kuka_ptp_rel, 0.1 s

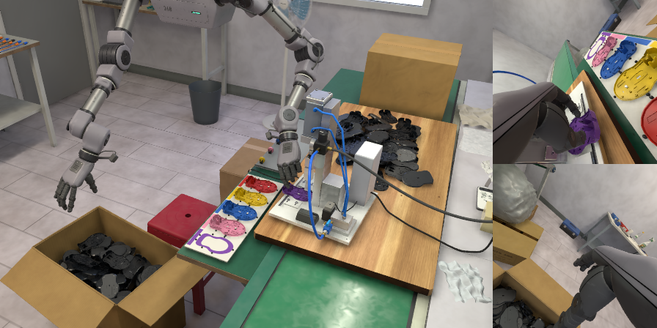R joints 42 -10 24 147 34 -150, 641 -77 51, -1 -11 -99, 100 -9 0, 96, tips 15 -12 123, 26 105 124, 5 106 125, -16 106 122, -40 102 103. L joints -39 38 95 -27 -28 55, 280 535 96, 4 38 -93, -99 -12 -10, 14, tips 15 -26 124, 22 -66 126, 5 -44 74, -11 -40 66, -27 -38 60. Torso joints 580. Base. Camera 1493 930 963, -77 -36 -53, -44 90 2

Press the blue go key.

R: PTP_REL {A1 -0.17, A2 0.04, A3 0.32, A4 0.15, A5 0.11, A6 -0.21}
L: PTP_REL {A1 -1.32, A2 0.00, A3 2.49, A4 0.67, A5 -1.52, A6 -0.31}
L: GRIP(13.8)
